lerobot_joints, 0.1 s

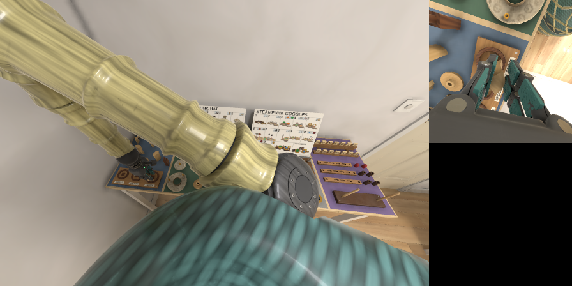R joints 125 -18 5 117 29 -6 134, 602 -94 104, 3 -5 -100, -55 83 -5, 23. Torso joints 808. Base. Camera 97 -58 848, 38 -47 -79, -78 -63 0
{"j1.pos": 124.6, "j2.pos": -17.6, "j3.pos": 4.7, "j4.pos": 117.0, "j5.pos": 29.4, "j6.pos": -5.9, "j7.pos": 134.4, "grip.pos": 20, "t1.pos": 807.5, "forward.pos": 0.0, "left.pos": 0.0, "turn_left.pos": 0.0}

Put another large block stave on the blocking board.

{"j1.pos": 124.2, "j2.pos": -17.5, "j3.pos": 4.5, "j4.pos": 116.8, "j5.pos": 29.4, "j6.pos": -5.7, "j7.pos": 134.2, "grip.pos": 15, "t1.pos": 807.6, "forward.pos": -0.1, "left.pos": 0.0, "turn_left.pos": 0.0}
